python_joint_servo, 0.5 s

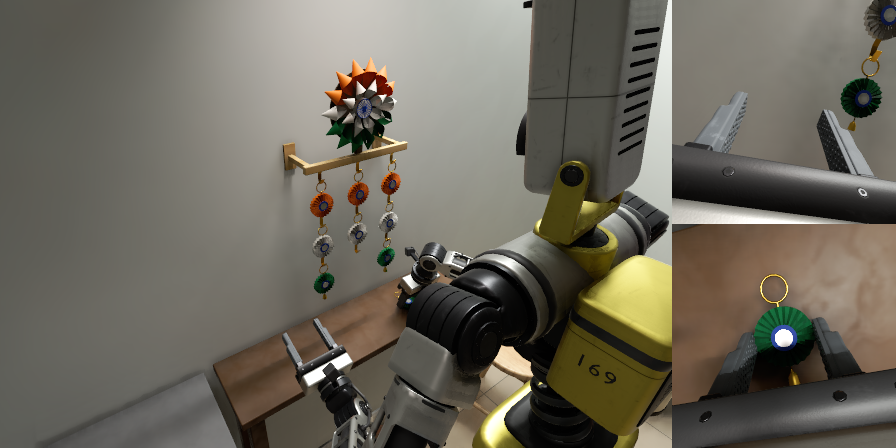R joints 17 13 -31 93 10 -84 -149, 468 -138 17, 33 0 -94, 0 -100 0, 54. L joints -15 41 -36 103 -112 -57 -43, 408 252 160, 95 0 32, 0 -100 0, 68. Torso joints 460. Camera -160 530 801, 72 -47 -50, -55 -83 -1
right.servo_j([0.292, 0.231, -0.535, 1.627, 0.177, -1.470, -2.607])
right.gripper.move(0.054)
left.servo_j([-0.258, 0.709, -0.620, 1.793, -1.950, -0.989, -0.753])
left.gripper.move(0.068)
torso.move(0.460)

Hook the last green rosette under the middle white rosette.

right.servo_j([0.095, 0.312, -0.629, 1.930, -0.062, -1.353, -2.439])
right.gripper.move(0.050)
